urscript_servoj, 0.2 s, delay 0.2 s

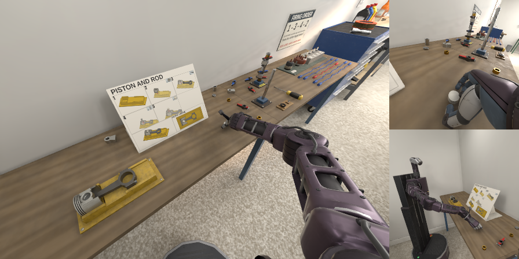R joints 69 37 -94 59 35 -39 116, 684 -257 4, 38 33 -86, 66 -76 0, 23, tips 13 15 90, 13 64 92, 5 37 62, -8 34 56, -18 32 50. Torso joints 646. Base. Camera 131 -13 568, 68 -9 -72, -13 -99 0
servoj([1.1966, 0.6371, -1.6416, 1.0373, 0.6082, -0.6750, 2.0188])
rq_move(182)
set_thumb([0.013, 0.015, 0.090])
set_index([0.013, 0.064, 0.092])
set_middle([0.005, 0.037, 0.062])
set_ring([-0.008, 0.034, 0.056])
set_little([-0.018, 0.032, 0.050])
set_torso([0.646])
set_base([0.000, 0.000, 0.0000])

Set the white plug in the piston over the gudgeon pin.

servoj([1.1961, 0.6363, -1.6411, 1.0384, 0.6057, -0.6768, 2.0210])
rq_move(203)
set_thumb([0.014, 0.019, 0.090])
set_index([0.014, 0.059, 0.092])
